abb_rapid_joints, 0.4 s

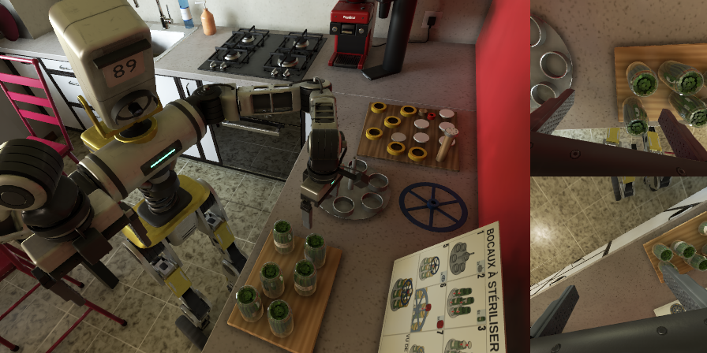R joints 157 49 -119 103 -45 106 -131, 331 -239 1297, 0 0 -100, 0 100 0, 110. L joints 89 42 -75 99 92 -104 58, 451 180 1086, 0 0 -100, 0 -100 0, 110. Torso joints 471. Base. Camera 698 -244 1725, -49 48 -73, 77 63 -10
T_ROB_R: MoveAbsJ [156.8,49.2,-118.7,102.5,-45.1,106.3,-131.1], vmax, fine, tool0;
T_ROB_R: g_MoveTo 110.0;
T_ROB_L: MoveAbsJ [89.0,41.6,-75.3,99.5,91.6,-104.1,58.0], vmax, fine, tool0;
T_ROB_L: g_MoveTo 110.0;
Set_torso [471.1];
Set_base [0.0,0.0,0.0];

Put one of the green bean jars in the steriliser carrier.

T_ROB_R: MoveAbsJ [156.9,49.1,-118.6,102.6,-44.9,106.3,-130.8], vmax, fine, tool0;
T_ROB_L: MoveAbsJ [88.9,41.9,-75.2,99.8,91.6,-104.0,58.0], vmax, fine, tool0;
Set_base [-2.1,-0.1,-4.7];
